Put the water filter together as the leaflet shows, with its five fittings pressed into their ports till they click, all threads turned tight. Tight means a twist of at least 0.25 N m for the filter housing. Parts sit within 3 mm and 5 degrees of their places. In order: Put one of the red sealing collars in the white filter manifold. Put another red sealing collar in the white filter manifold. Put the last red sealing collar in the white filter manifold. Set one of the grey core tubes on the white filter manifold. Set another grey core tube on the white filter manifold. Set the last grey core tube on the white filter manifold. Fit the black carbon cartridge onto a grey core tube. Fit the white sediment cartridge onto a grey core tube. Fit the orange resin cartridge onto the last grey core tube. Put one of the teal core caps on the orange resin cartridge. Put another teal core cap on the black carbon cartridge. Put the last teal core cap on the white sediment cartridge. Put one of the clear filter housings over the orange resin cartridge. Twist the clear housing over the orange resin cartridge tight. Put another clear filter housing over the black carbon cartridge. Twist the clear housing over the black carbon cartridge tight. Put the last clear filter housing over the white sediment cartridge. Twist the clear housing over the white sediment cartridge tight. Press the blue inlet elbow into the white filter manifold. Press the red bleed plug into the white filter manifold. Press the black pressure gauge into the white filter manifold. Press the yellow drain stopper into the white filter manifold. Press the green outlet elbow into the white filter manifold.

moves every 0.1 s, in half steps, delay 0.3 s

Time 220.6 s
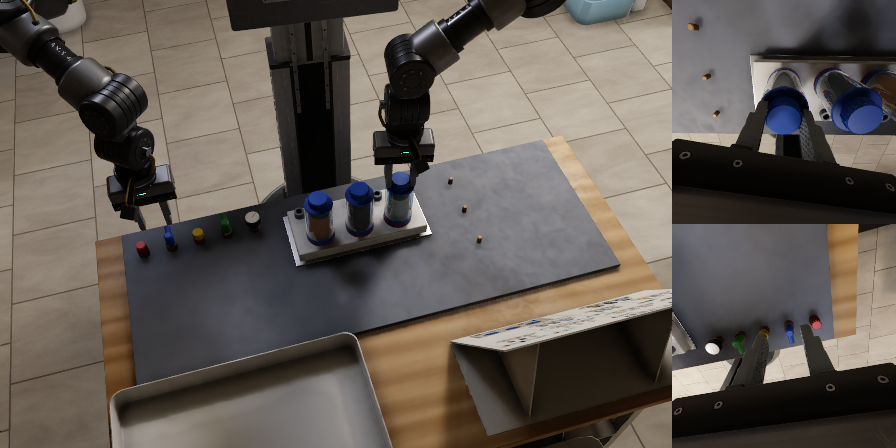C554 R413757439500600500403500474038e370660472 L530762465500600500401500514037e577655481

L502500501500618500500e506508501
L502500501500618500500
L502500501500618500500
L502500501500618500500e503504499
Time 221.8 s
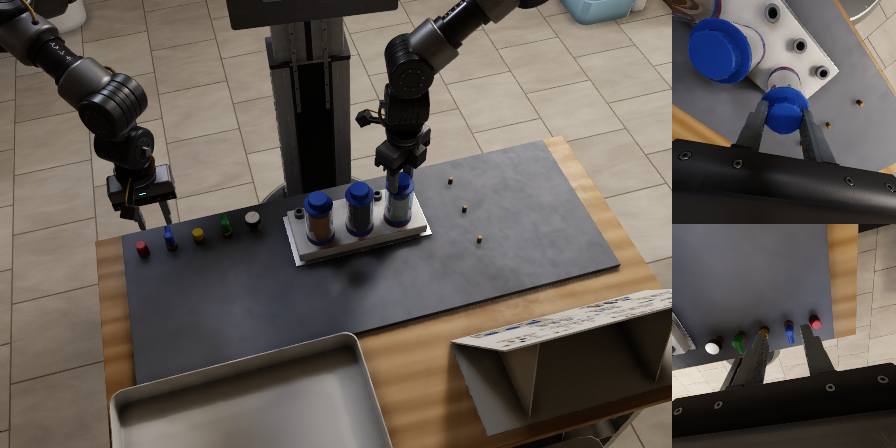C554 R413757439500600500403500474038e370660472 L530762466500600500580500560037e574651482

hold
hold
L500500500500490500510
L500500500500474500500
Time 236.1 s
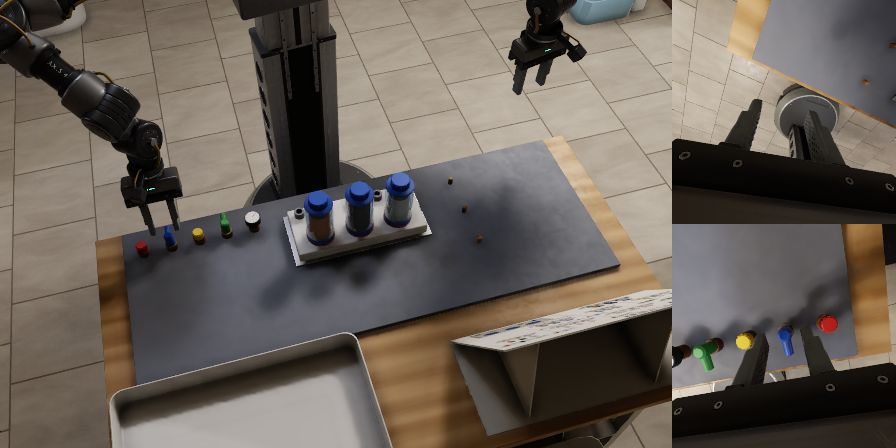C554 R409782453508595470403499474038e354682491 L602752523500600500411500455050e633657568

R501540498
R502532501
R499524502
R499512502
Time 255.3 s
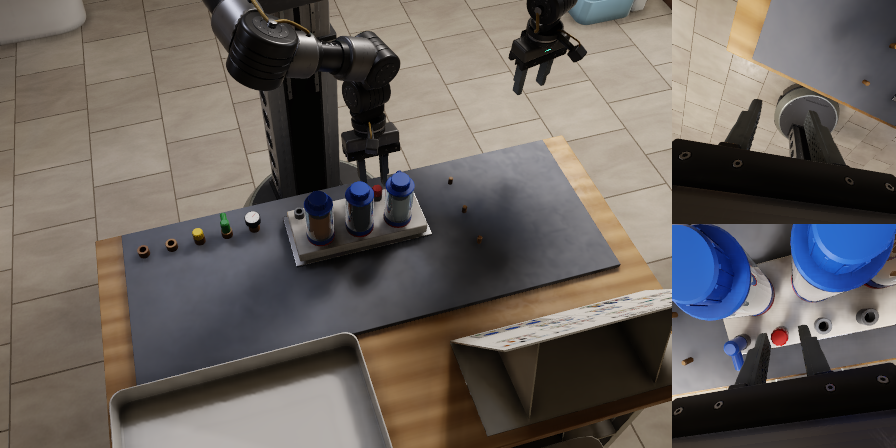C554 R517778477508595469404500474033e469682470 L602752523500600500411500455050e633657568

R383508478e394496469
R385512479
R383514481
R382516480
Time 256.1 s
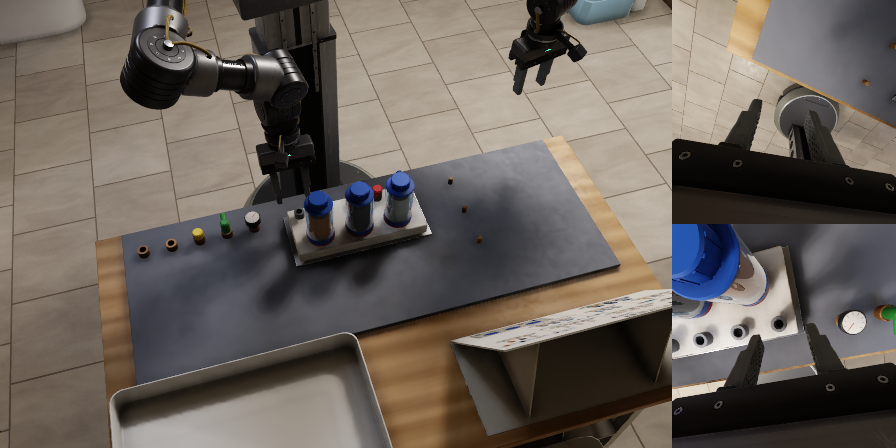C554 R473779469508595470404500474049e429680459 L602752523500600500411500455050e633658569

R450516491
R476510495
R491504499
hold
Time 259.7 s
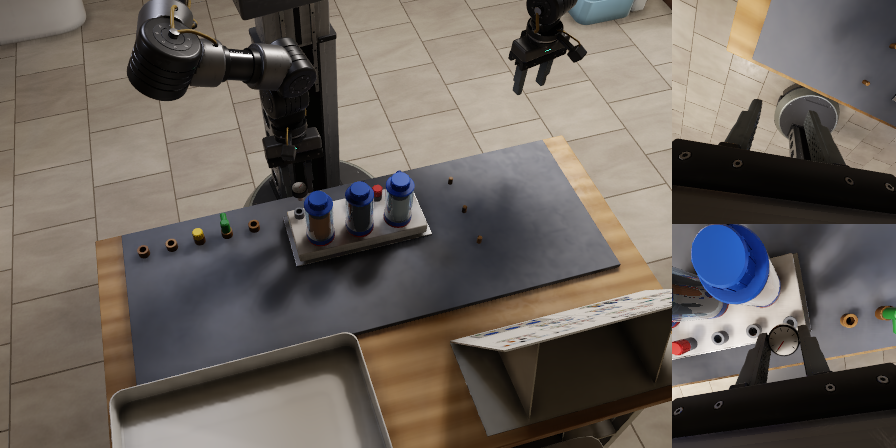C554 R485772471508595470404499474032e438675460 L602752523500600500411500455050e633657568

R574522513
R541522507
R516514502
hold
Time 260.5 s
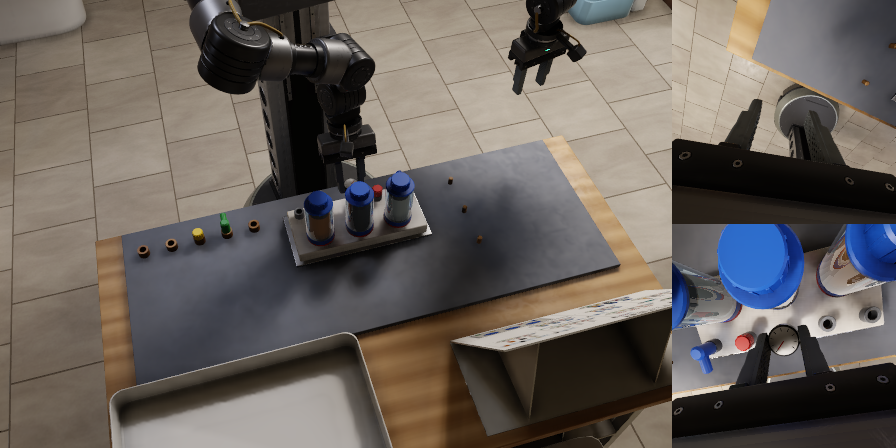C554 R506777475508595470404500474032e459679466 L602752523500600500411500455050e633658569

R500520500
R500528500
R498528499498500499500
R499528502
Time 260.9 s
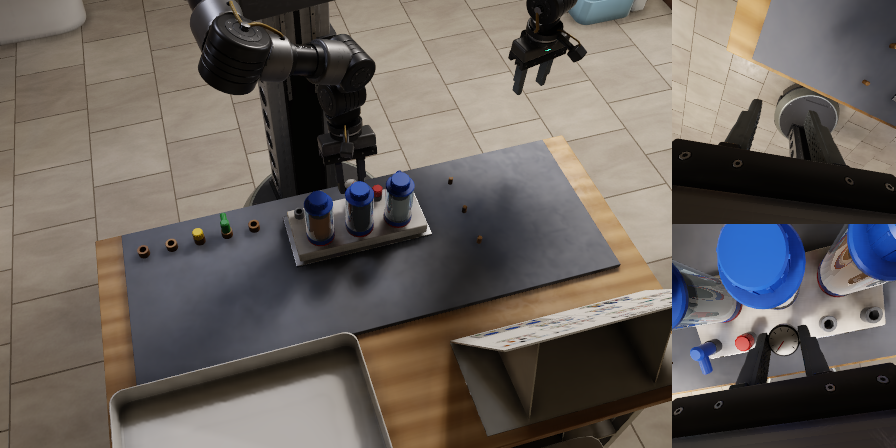C554 R506778475508595470404500474032e459680466 L602752523500600500411500455050e633658569

R500530500
R500526500
R502528501
R502530501
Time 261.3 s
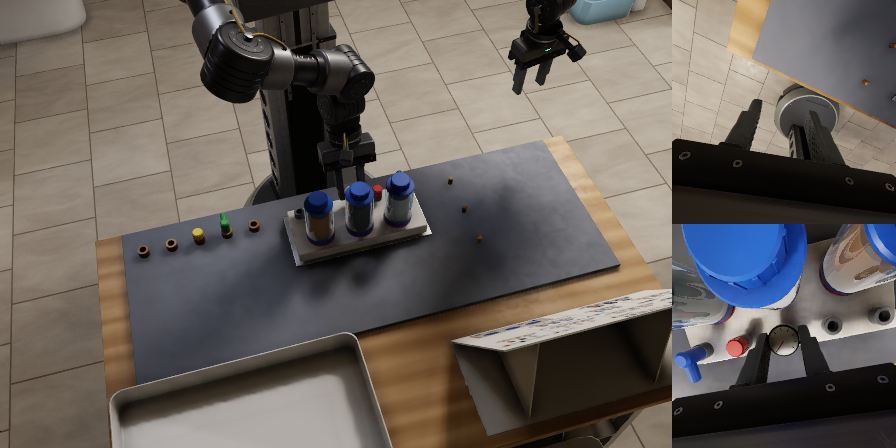C554 R506783475508595469404500474032e460684466 L602752523500600500411500455050e633658569

hold
hold
hold
hold
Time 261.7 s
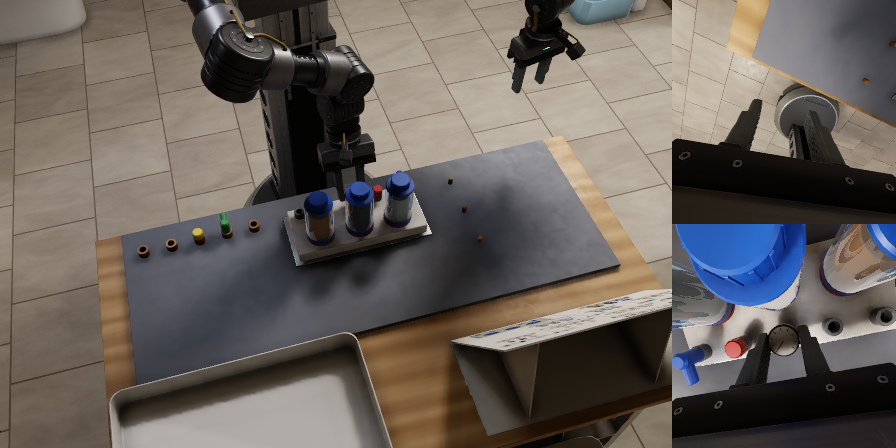C554 R506784474509594467403500474033e460685466 L602752523500600500411500455050e633658569

R502516501
R502508501
R502500501
R502496501
R502494501
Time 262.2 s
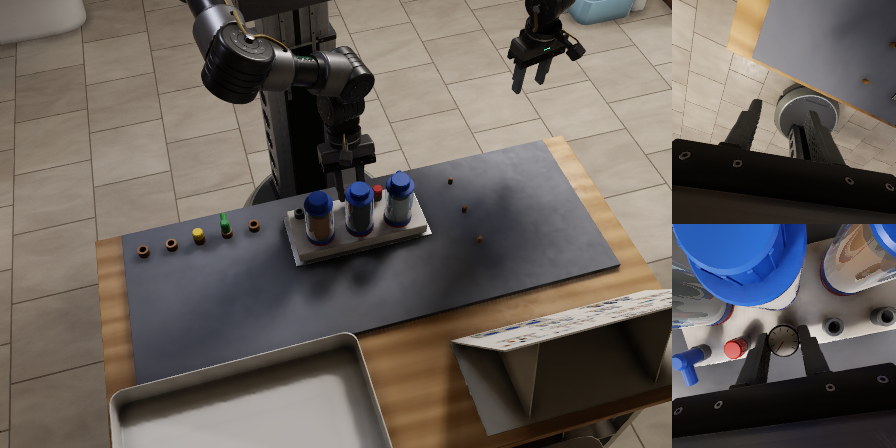C554 R506784474509594468403500474032e460685466 L602752523500600500411500455050e633658569

hold
hold
hold
R502496501502500501514
R502500501
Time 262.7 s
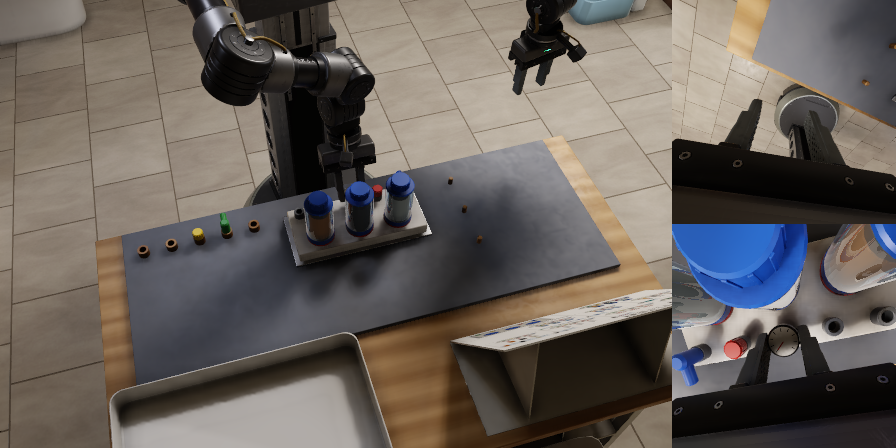C554 R506784474508595469403500474032e460685466 L602752523500600500411500455050e633658569

hold
R502500501500500500500
hold
hold
hold
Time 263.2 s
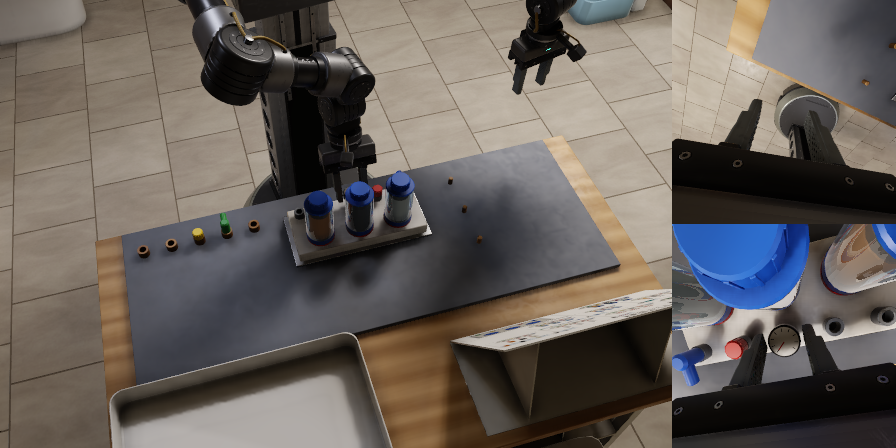C554 R506784475508595470403500474046e460685466 L602752523500600500411500455050e633658569

hold
hold
R500478500
R494456498
R467446494
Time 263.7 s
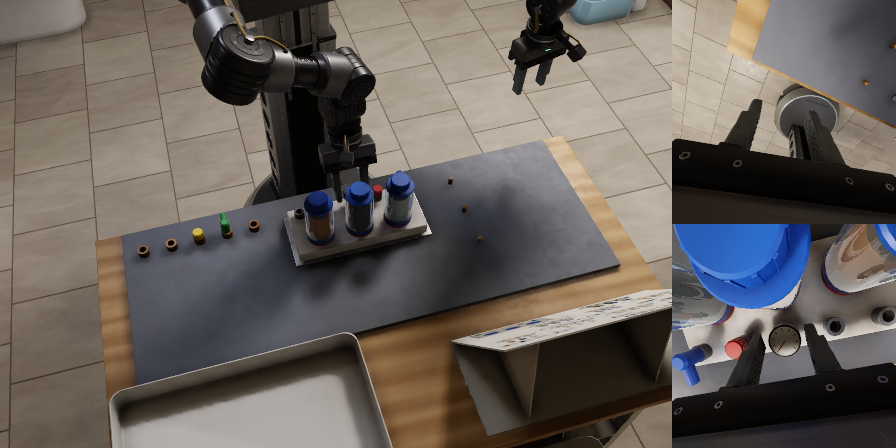C554 R507784475508595469403500474046e460685466 L602752523500600500411500455050e633658569

R437454489500500500491e442456481
R410466482e419462476
R394478476
R389490477
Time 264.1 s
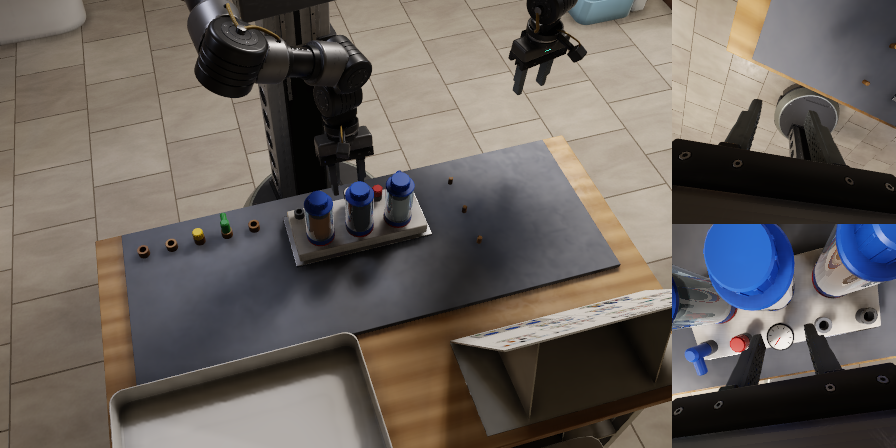C554 R501775474508595469403500474041e454678464 L602752523500600500411500455050e633658569

R389496477
R387500476
R387502476e371500499
R387506479e367504508
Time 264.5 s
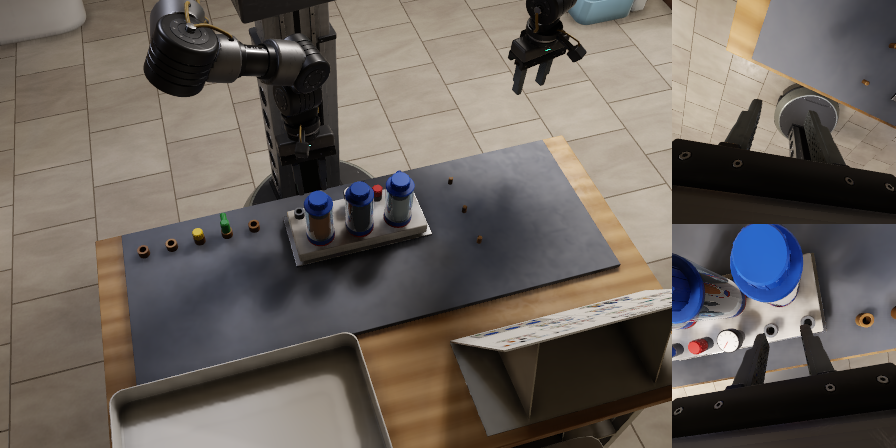C554 R483772470509595469403500474037e439674461 L602752523500600500411500455050e633658569

R387506479e362506517
R387512479502500501500e357514528
R389514477e355516542
R390520478e357522553
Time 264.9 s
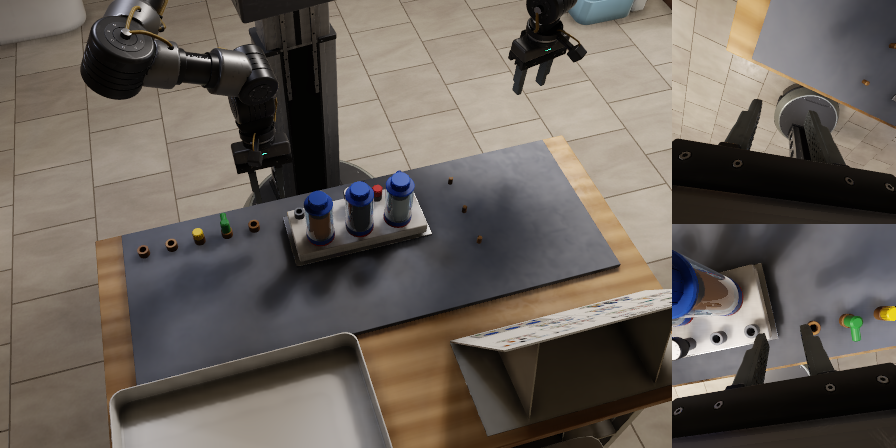C554 R459773465508595469403500474037e407675461 L602752523500600500411500455050e633658569

R393524478e364524560
R401534481
R414540483
R442540488e436540548
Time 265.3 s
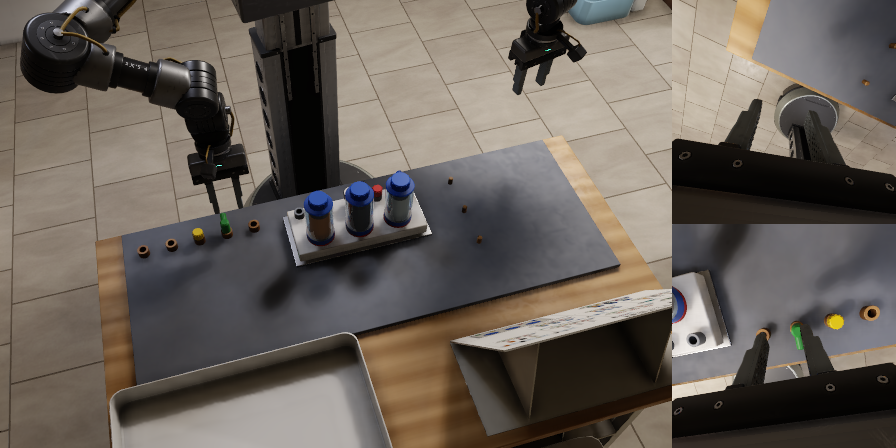C554 R438776461508595470404500474037e380679471 L602752523500600500411500455050e633658569

R467534494
R490520497
R498508499
hold
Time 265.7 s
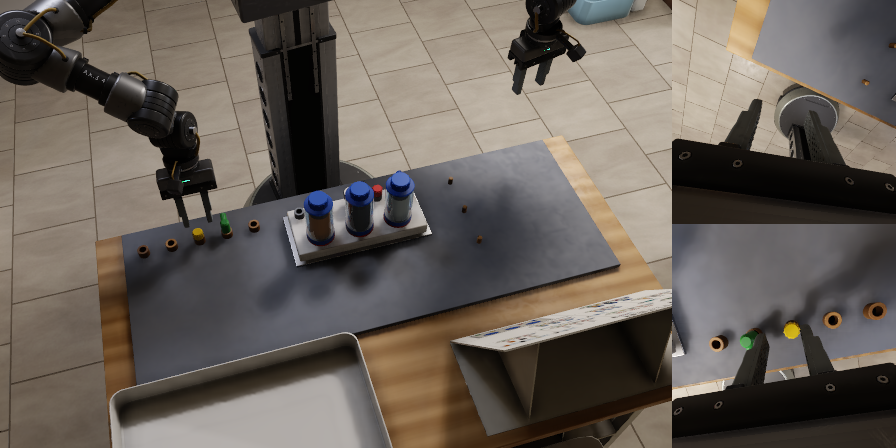C554 R425783458508595470404500474037e367684479 L602752523500600500411500455050e633658569

hold
hold
R500518497
R498538496
R498544496
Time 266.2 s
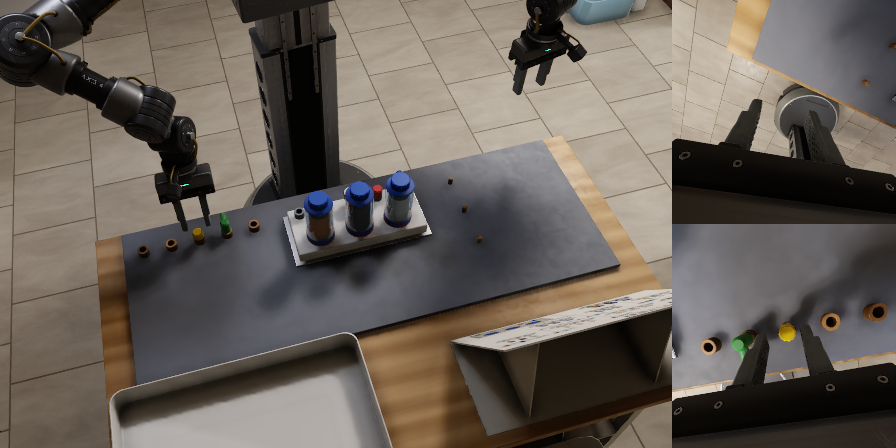C554 R425785458508595470404500474037e365686480 L602752523500600500411500455050e633658569

R498532499
R500516500
hold
hold
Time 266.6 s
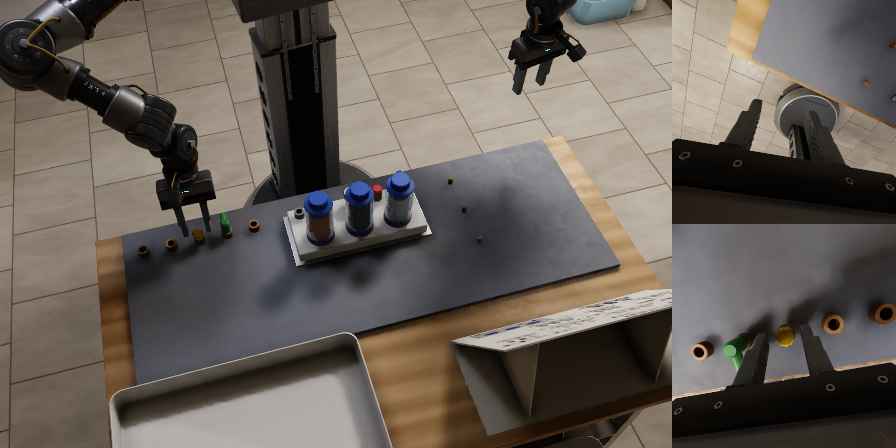C554 R424791457508595470403500474037e366690480 L602752523500600500411500455050e633658569

R502498501500500500463
hold
R500500500
hold
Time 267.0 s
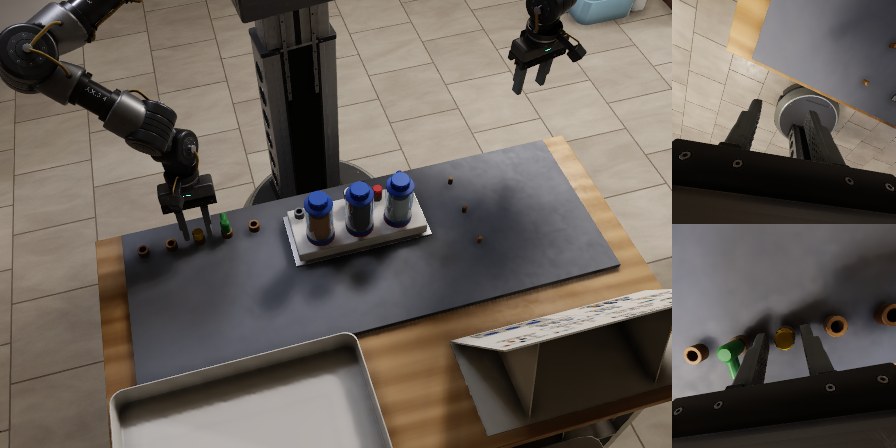C554 R424793457508595470404500474037e366691480 L602752523500600500411500455050e633658569

hold
hold
hold
hold
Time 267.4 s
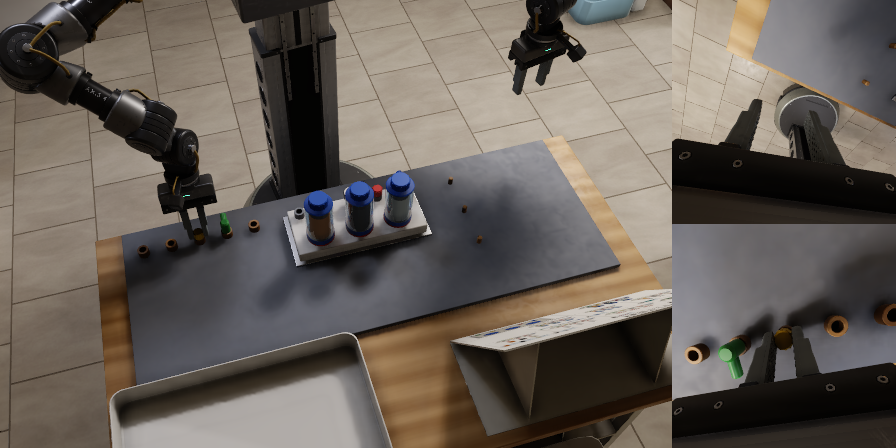C554 R424793457508595470404500474019e366691480 L602752523500600500411500455050e633658569

R500478500
R504454501
R522428503
R543422509
R570428513e566456449
R590444515e601456434
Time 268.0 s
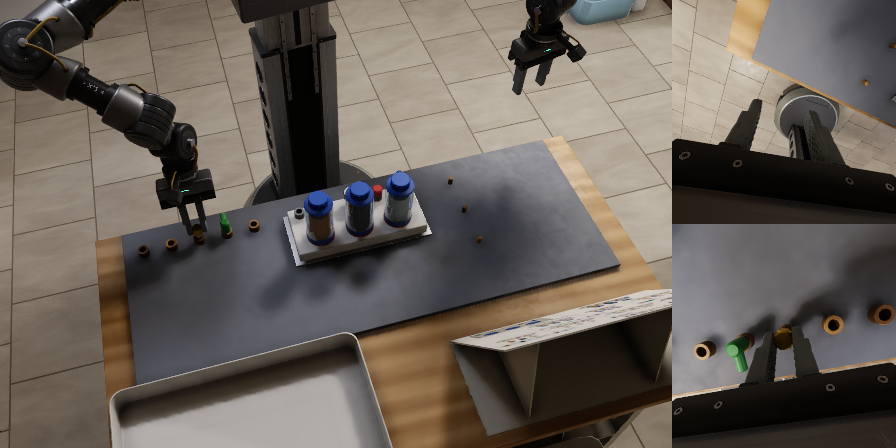C554 R425785458508595470403500474019e366687480 L602752523500600500411500455050e633658569

R604460520
R610472522
R610482522
R610488522
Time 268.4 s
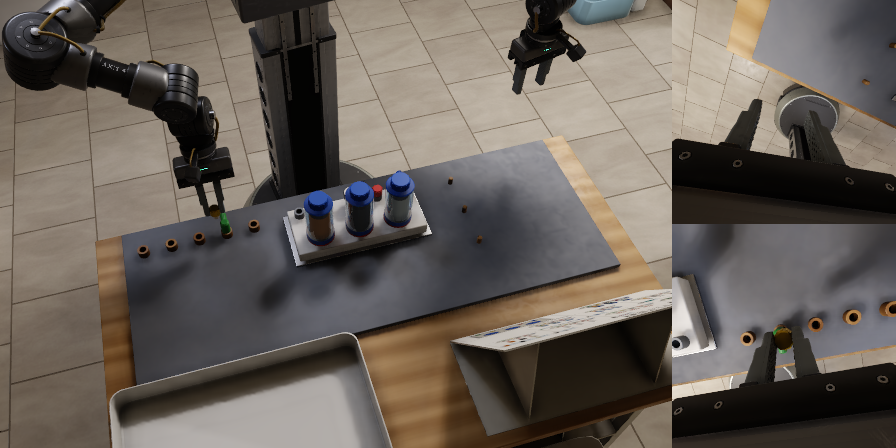C554 R438774460508595470404500474019e376681473 L602752523500600500411500455050e633658569

R610494522e645488468
R611500523
R613504521
R609510523e632494501
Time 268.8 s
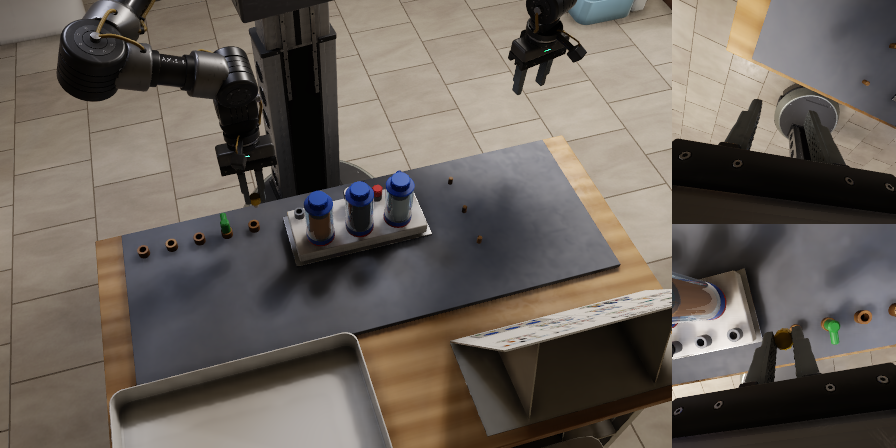C554 R462771465508595470403500474019e409677461 L602752523500600500411500455050e633658569

R601518520e626488509
R589524517
R564526514
R537524509
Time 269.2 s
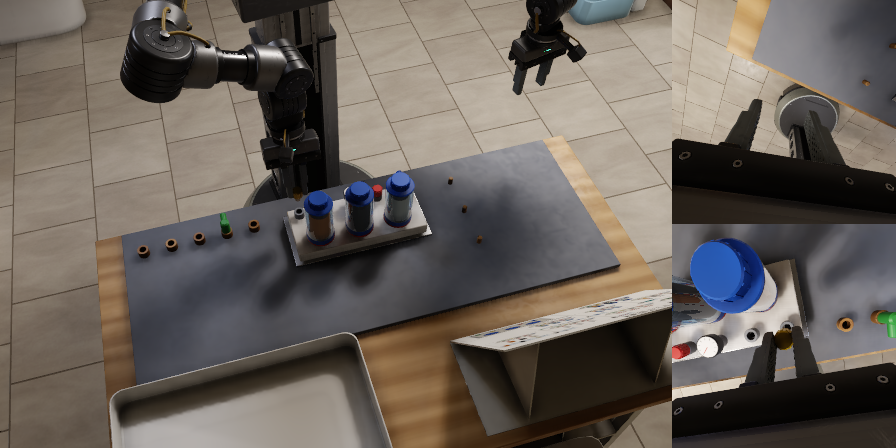C554 R481772468508595470403499474019e429676459 L602752523500600500411500455050e633658569

R515516503
hold
hold
hold
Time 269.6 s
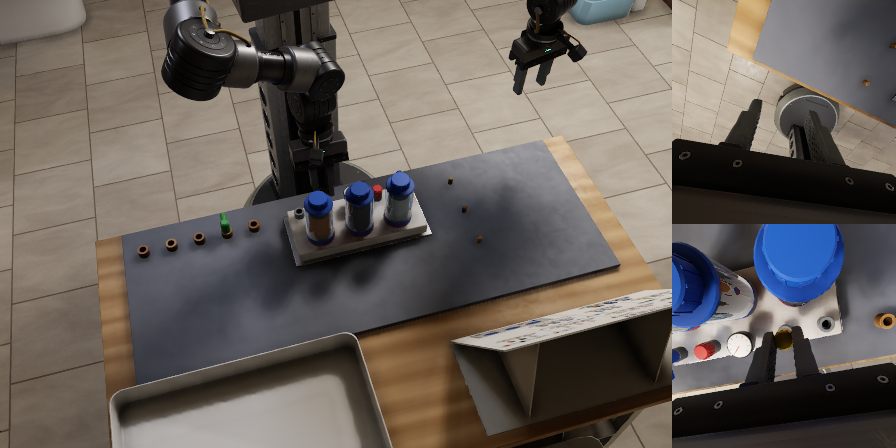C554 R492778471508595470403499474019e446679462 L602752523500600500411500455050e633658569

hold
R500510500
R500520500
R499528502
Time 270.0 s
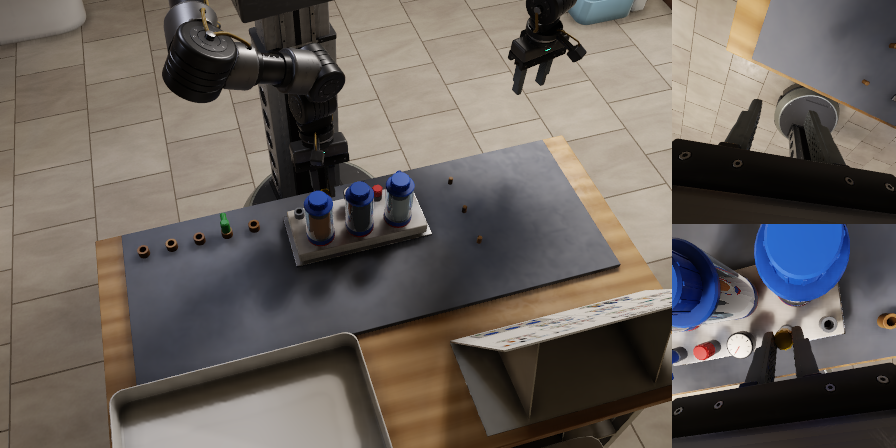C554 R492778471508595470403500474019e446679462 L602752523500600500411500455050e633658569

R500528500
R500528500
R500536500
R500544500
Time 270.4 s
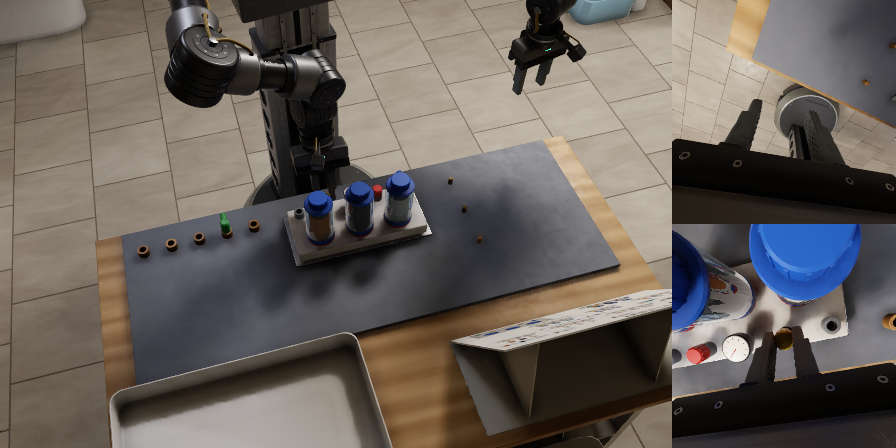C554 R492781471508595470403500474019e446682462 L602752523500600500411500455050e633658569

R501532498
R502526501501500498500
hold
hold
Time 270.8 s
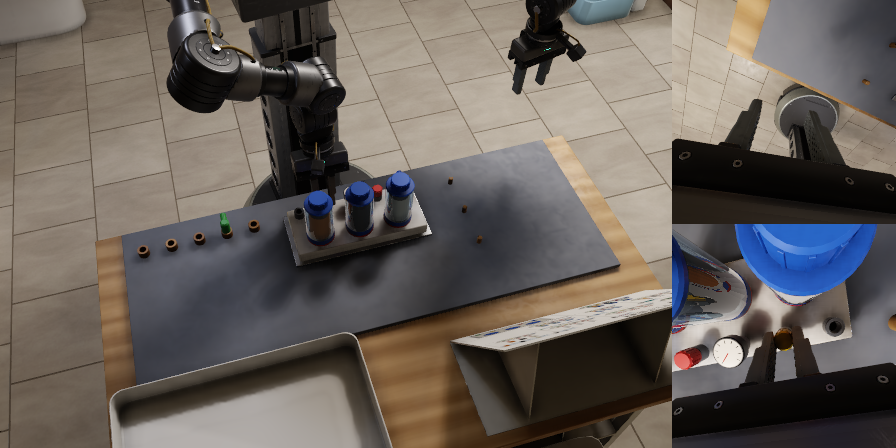C554 R492785471508595469403499474019e446685462 L602752523500600500411500455050e633658569

hold
R502514501
R502506501
R502500501
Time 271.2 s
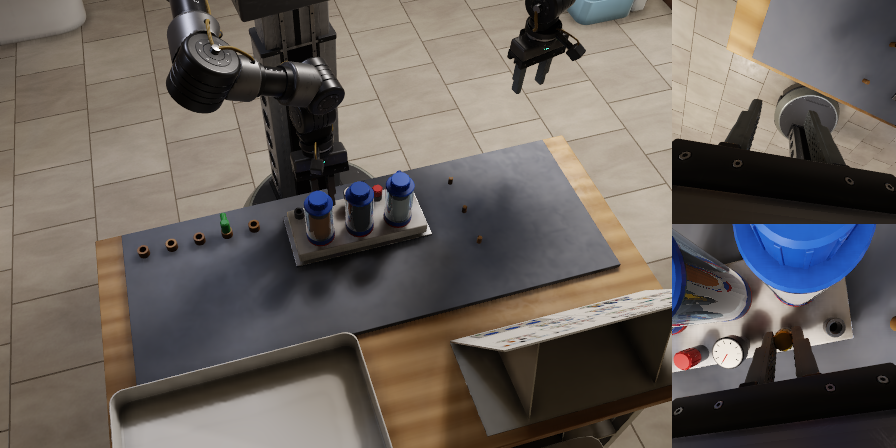C554 R492785471508594468403500474019e446686462 L602752523500600500411500455050e633658569

R502496501
R502494501
hold
hold
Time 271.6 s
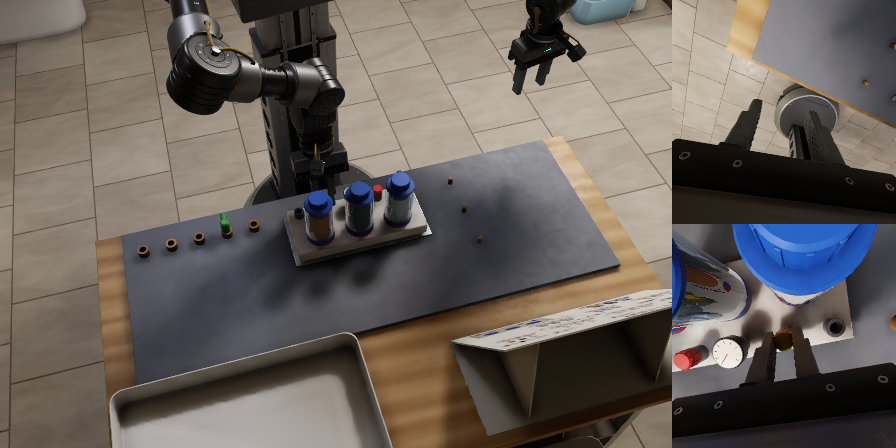C554 R492785471508595469403500474019e446686462 L602752523500600500411500455050e633658569

R502496501500500500515
R502500501
hold
hold
hold
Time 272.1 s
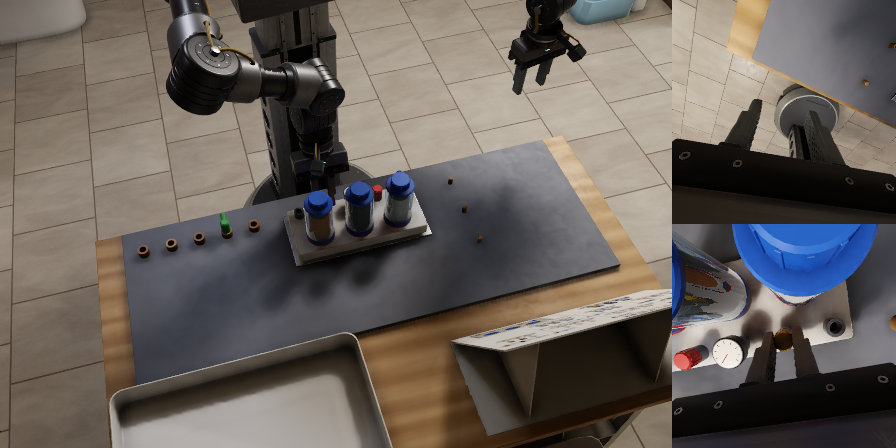C554 R492785471508595469403500474020e446686462 L602752523500600500411500455050e633658569

hold
hold
hold
R500500500
hold
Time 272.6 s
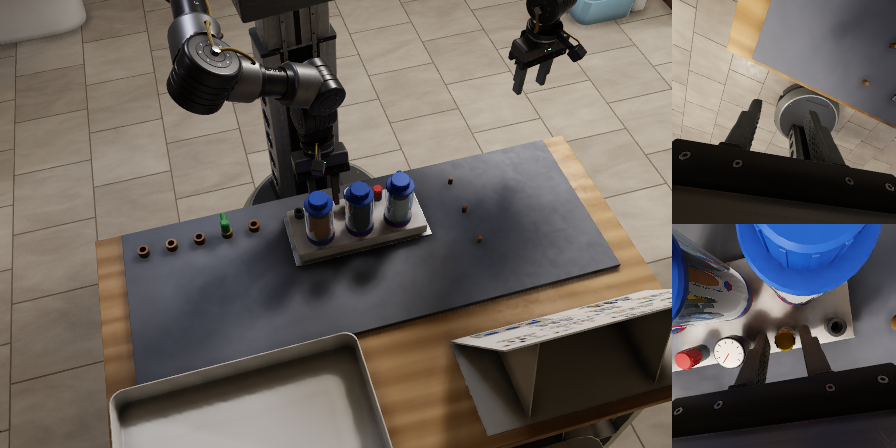C554 R492785471508595469403500474034e446686462 L602752523500600500411500455050e633658569

hold
R500476500
R494454498e495458497
R467446494e469450492
R435458491502500501503e437458489
R406474484e402476486
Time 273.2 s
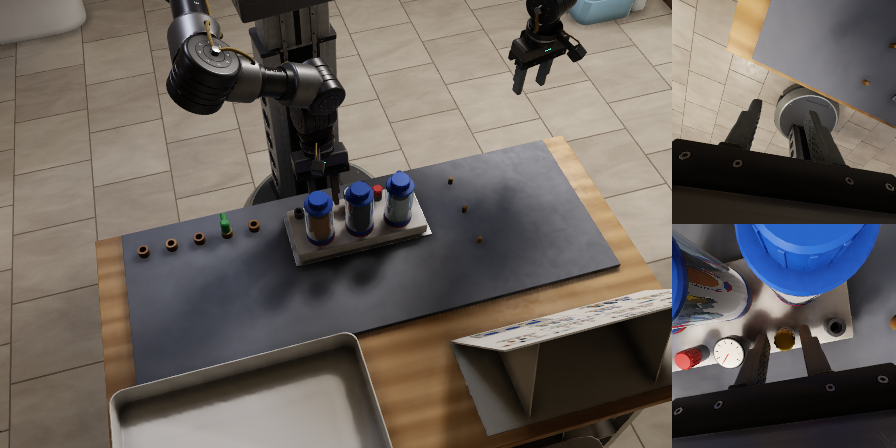C554 R492784471508595470403500474034e446685462 L602752523500600500411500455050e633658569

R390490478e382490490
R384504476e370504496
R383512478e367508504
R388512482
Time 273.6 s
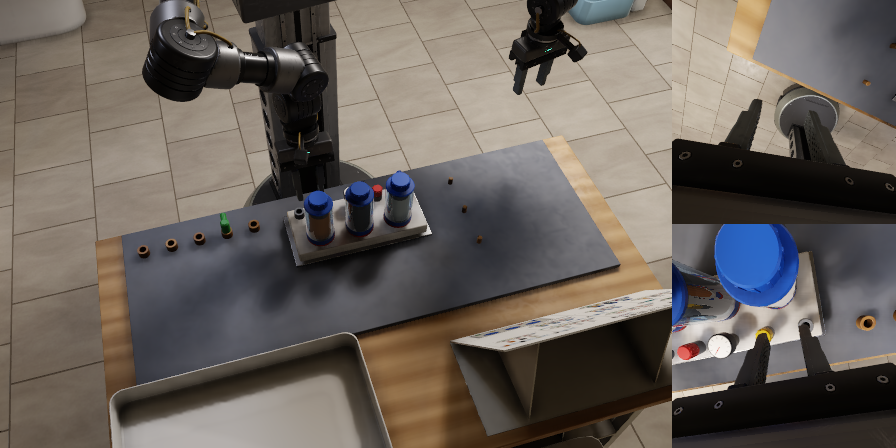C554 R482775469508595470403500474035e435677460 L602752523500600500411500455050e633658569

R388516482
R392518482
R402522482
R424520485
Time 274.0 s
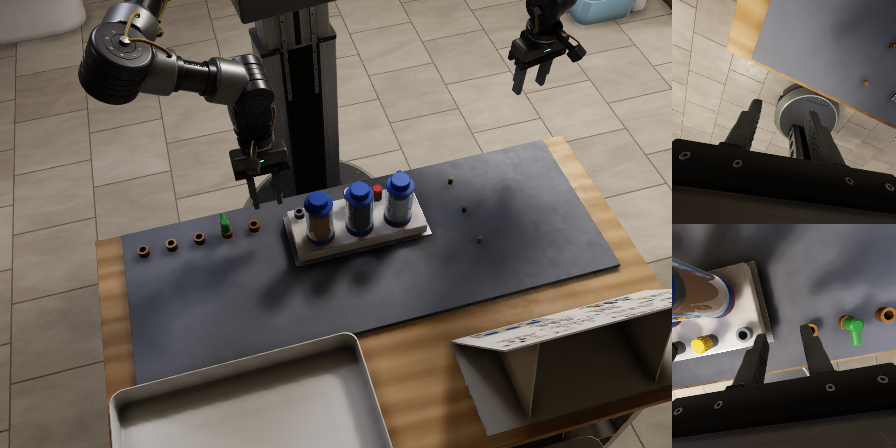C554 R460777465508595470403500474037e409678461 L602752523500600500411500455050e633658569

R451518492
R478510497
R494504498
hold
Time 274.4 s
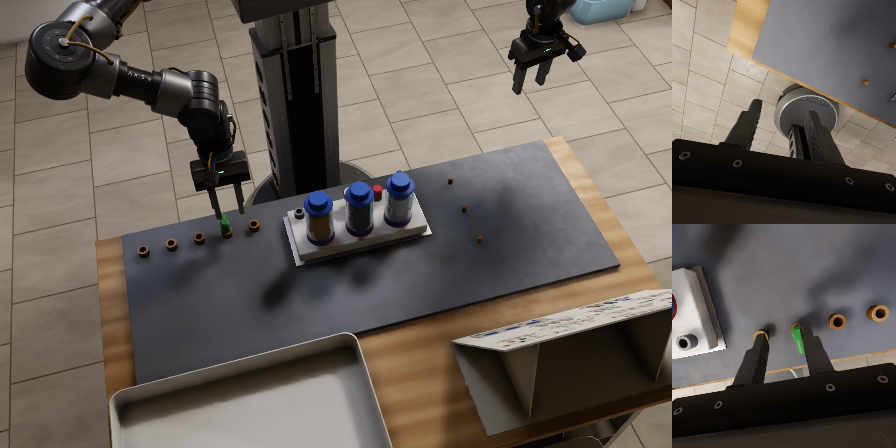C554 R440781461508595470403500474037e383682469 L602752523500600500411500455050e633658569

hold
hold
R500518500
R502534501
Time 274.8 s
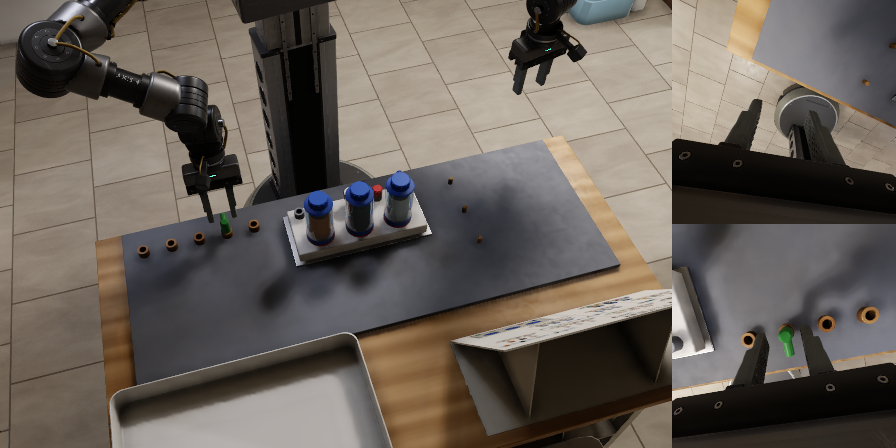C554 R439782461508595470403500474037e381683470 L602752523500600500411500455050e633658569

R502544501
R502540501
R500532500
R499522502
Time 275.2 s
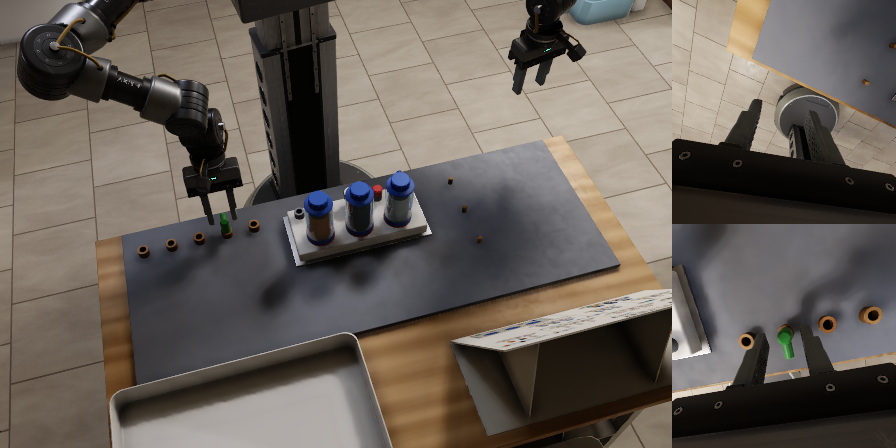C554 R439786461508595470403500474037e382687470 L602752523500600500411500455050e633658569

R499512502
hold
hold
R500498500500500500463
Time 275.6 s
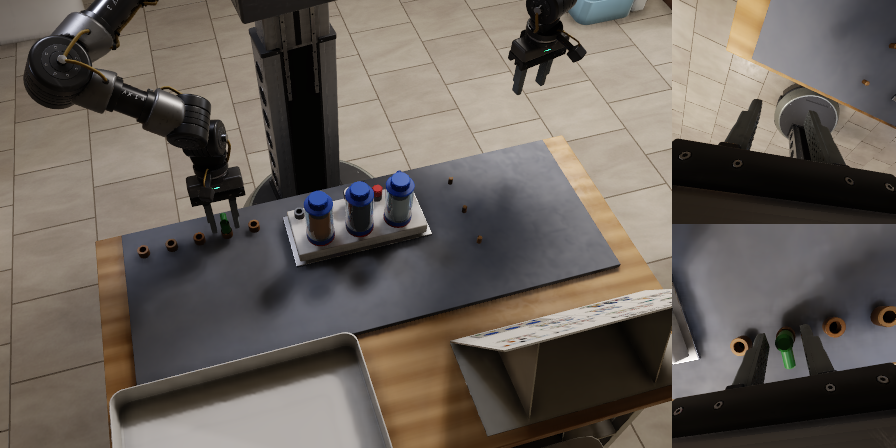C554 R439792461508595470403500474037e382690470 L602752523500600500411500455050e633658569

hold
R500500500
hold
hold
hold
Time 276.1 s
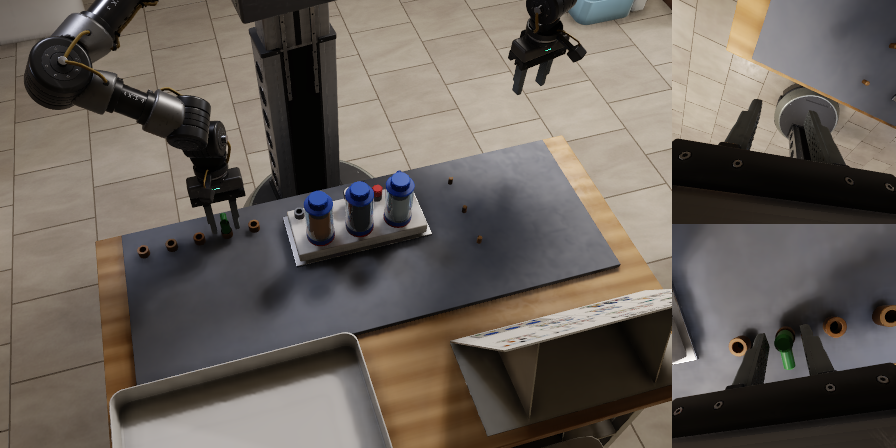C554 R439792461508595470403500474027e382690470 L602752523500600500411500455050e633658569

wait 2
R500480500
R507460500
R535450506
R568456511
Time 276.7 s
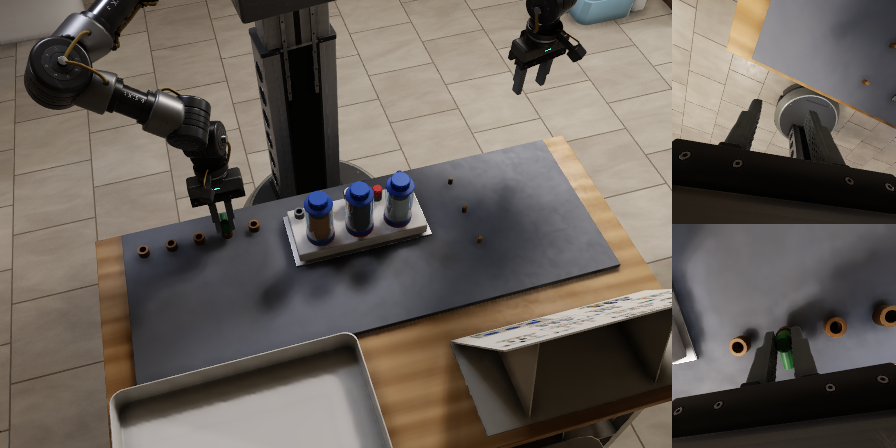C554 R439792461508595470403500474017e382690470 L602752523500600500411500455050e633658569

R591462513
R601468513e628472458
R603474514e630474465
R603474514e629476477
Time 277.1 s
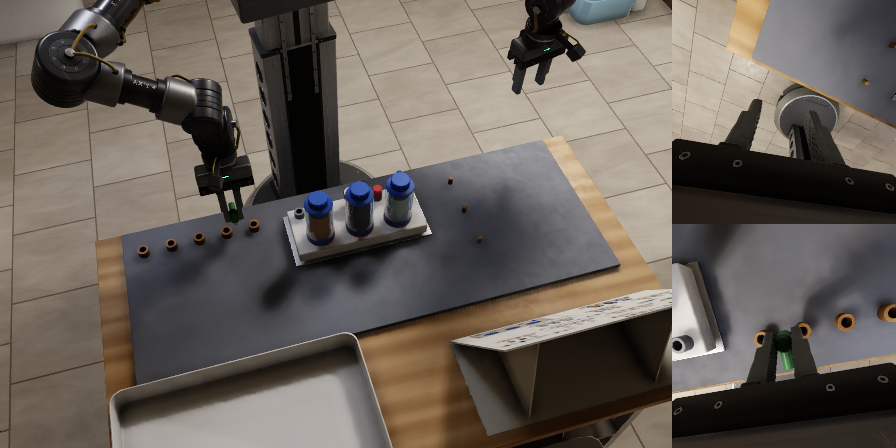C554 R447783462508595470403500474017e388686467 L602752523500600500411500455050e633658569

R594480516e616484485
R586484514e601490493
R565492509e574494496
R543500506e547500499
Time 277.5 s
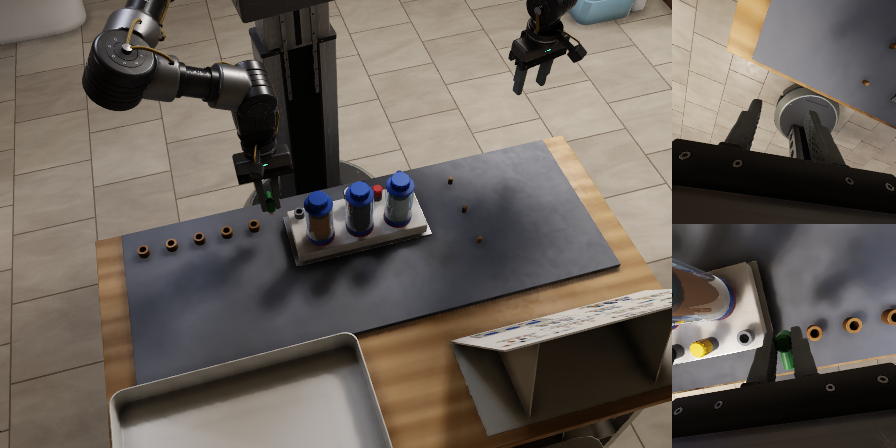C554 R466778465508595470403500474017e413681460 L602752523500600500411500455050e633658569

R520504502e522504501
R506502502e508502499
hold
hold
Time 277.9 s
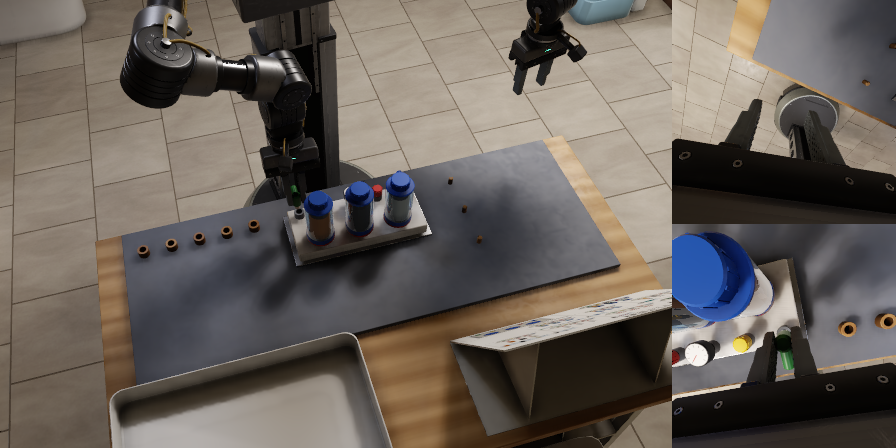C554 R478777467507595470403499474017e428679459 L602752523500600500411500455050e633658569

hold
R500510500
R498522499
R497530500
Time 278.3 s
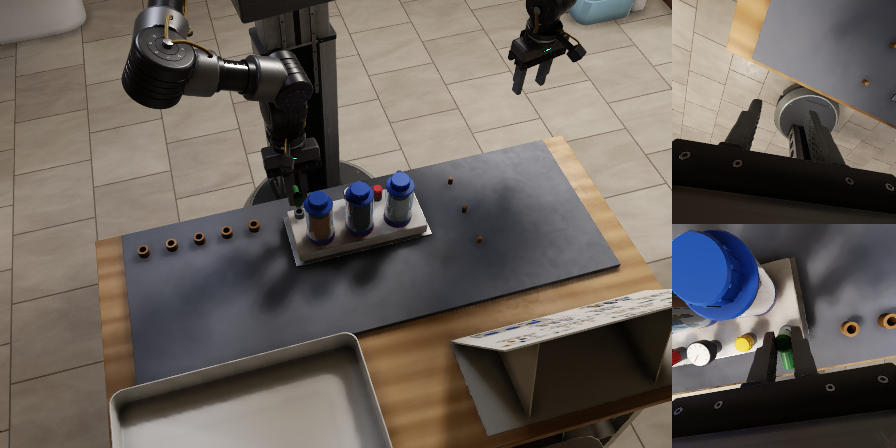C554 R478777467508595470403500474017e429680459 L602752523500600500411500455050e633658569

R498528499
R500528500
R500526500
R500526500498500499500
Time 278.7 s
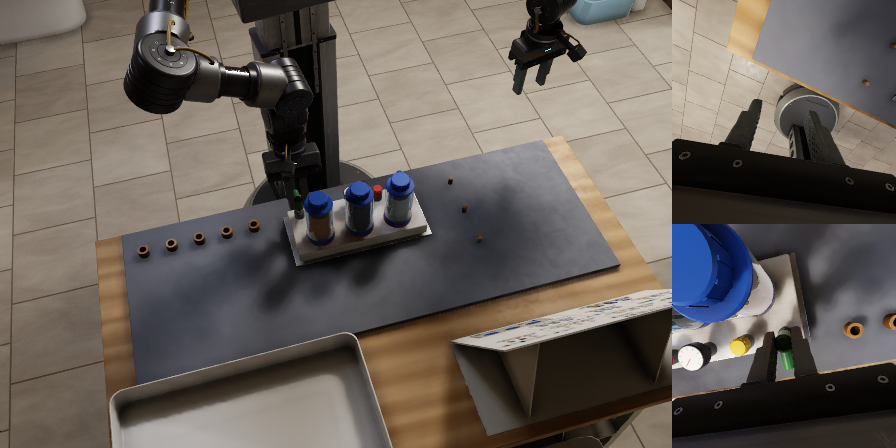C554 R478782467508595470403500474017e429684459 L602752523500600500411500455050e633658569

R500528500
R500530500
hold
hold
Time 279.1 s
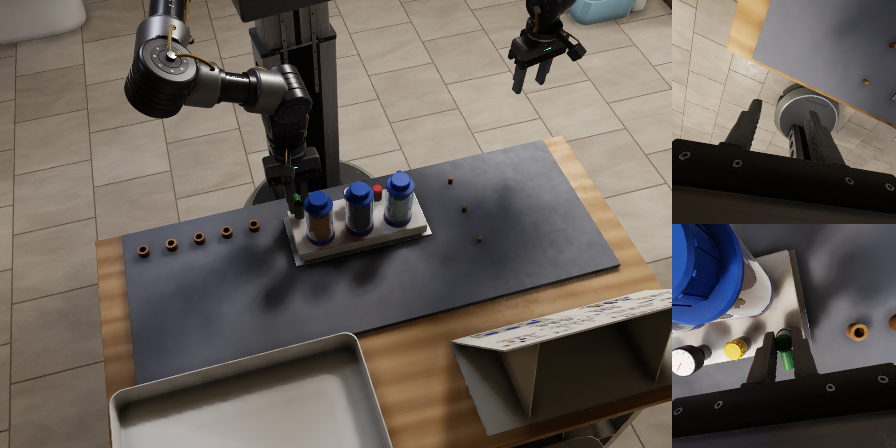C554 R478784467508595469403500474017e429686459 L602752523500600500411500455050e633658569

R500518500
R500508500
R500500500
R500494500
